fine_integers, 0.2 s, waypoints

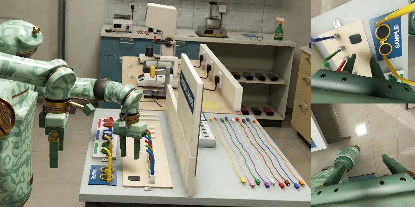R 286 -379 227, 0 0 -100, 0 -100 0, 110. L 491 34 68, 7 -1 -100, -86 50 -6, 42. Base. Camera 439 -1661 751, 7 96 -28, 100 -6 6
28625,-37891,22744,31415,20,14,11000,49104,3404,6841,-15376,26765,-576,4162,0,0,0

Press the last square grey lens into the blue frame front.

28630,-37864,22748,31414,20,20,11000,49356,2514,6786,-12944,27824,-680,4162,0,-10,0
